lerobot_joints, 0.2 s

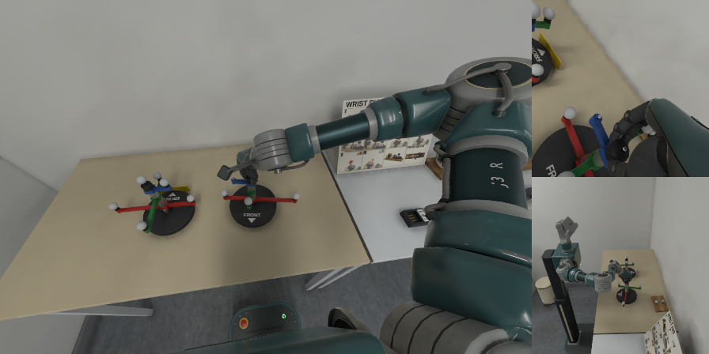R joints 106 38 -115 124 -127 57 -101, 479 -10 184, 0 0 -100, 92 39 0, 20, tips 12 28 124, 25 61 125, 7 65 125, -10 43 56, -22 42 51. Torso joints 799. Base. Head -8 52. Camera 127 -12 633, 61 -8 -79, -14 -99 0
{"j1.pos": 105.6, "j2.pos": 37.8, "j3.pos": -115.3, "j4.pos": 124.4, "j5.pos": -127.4, "j6.pos": 57.2, "j7.pos": -101.4, "grip.pos": 20, "thumb_x.pos": 11.9, "thumb_y.pos": 28.4, "thumb_z.pos": 124.0, "index_x.pos": 24.7, "index_y.pos": 61.3, "index_z.pos": 124.8, "middle_x.pos": 6.8, "middle_y.pos": 64.8, "middle_z.pos": 125.4, "ring_x.pos": -9.7, "ring_y.pos": 42.9, "ring_z.pos": 55.9, "little_x.pos": -21.9, "little_y.pos": 42.0, "little_z.pos": 51.2, "t1.pos": 799.1, "forward.pos": 0.0, "left.pos": 0.0, "turn_left.pos": 0.0, "pan.pos": -8.0, "tilt.pos": 52.0}

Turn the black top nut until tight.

{"j1.pos": 108.2, "j2.pos": 41.1, "j3.pos": -118.4, "j4.pos": 121.6, "j5.pos": -119.2, "j6.pos": 43.4, "j7.pos": -123.4, "grip.pos": 5, "thumb_x.pos": 11.0, "thumb_y.pos": 56.3, "thumb_z.pos": 113.1, "index_x.pos": 21.8, "index_y.pos": 50.4, "index_z.pos": 120.8, "middle_x.pos": 5.7, "middle_y.pos": 49.6, "middle_z.pos": 119.5, "ring_x.pos": -9.8, "ring_y.pos": 43.2, "ring_z.pos": 55.7, "little_x.pos": -21.3, "little_y.pos": 41.3, "little_z.pos": 51.5, "t1.pos": 797.3, "forward.pos": -0.1, "left.pos": 0.1, "turn_left.pos": 0.0, "pan.pos": -7.9, "tilt.pos": 52.0}
